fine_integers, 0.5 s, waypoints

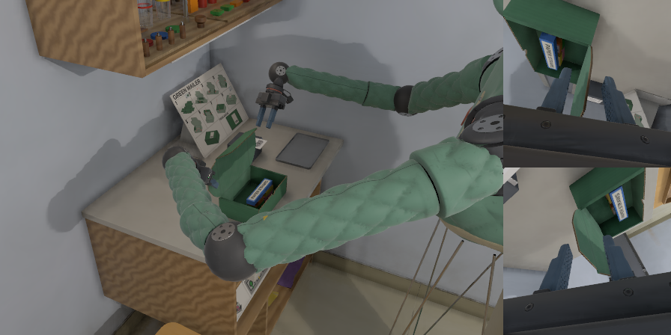R 852 -294 217, -2 64 -77, -96 21 20, 40. L 862 79 166, -7 -65 -76, 99 2 -11, 40. Base. Camera 151 1107 1048, 40 -74 -55, -88 -48 1
85167,-29440,21676,-15736,21071,7805,4050,86237,7942,16551,17852,19018,-7688,4018,0,0,0

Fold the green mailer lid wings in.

87063,-26015,17982,-18385,18654,7800,4050,86206,7967,16616,17847,19018,-7676,4018,-67,4,-3
